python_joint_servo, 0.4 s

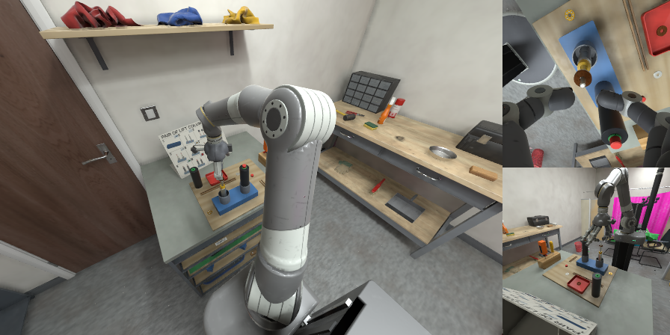R joints 55 21 51 103 -39 77 12, 544 -113 1111, -2 0 -100, 84 -54 -1, 26, tips 0 -25 158, 30 122 159, 0 24 160, -30 124 157. Torso joints 783. Camera 6 108 1658, 59 -44 -68, -60 -80 0
arm.servo_j([0.965, 0.364, 0.895, 1.799, -0.689, 1.351, 0.218])
arm.gripper.move(0.026)
arm.move_thumb(0.000, -0.025, 0.158)
arm.move_index(0.030, 0.122, 0.159)
arm.move_middle(0.000, 0.024, 0.160)
arm.move_ring(-0.030, 0.124, 0.157)
torso.move(0.783)

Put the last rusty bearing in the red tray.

arm.servo_j([0.965, 0.363, 0.896, 1.811, -0.681, 1.345, 0.221])
arm.move_thumb(0.000, -0.026, 0.158)
arm.move_index(0.030, 0.126, 0.155)
arm.move_middle(0.000, 0.023, 0.160)
